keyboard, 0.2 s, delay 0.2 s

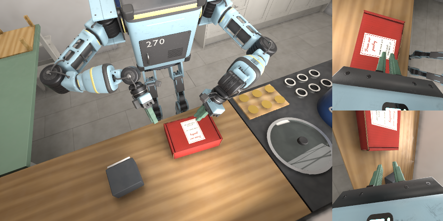R -93 637 384, 37 73 -57, 40 -68 -61, 28. L 101 660 406, -52 84 -16, -28 1 96, 11. Base. Camera 1629, -5 83 56, 100 6 0

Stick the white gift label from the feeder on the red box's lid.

R> a2 r5 s3 i1 q1 j1 z41 L> d37 r17 w5 i1 q5 l2 z60
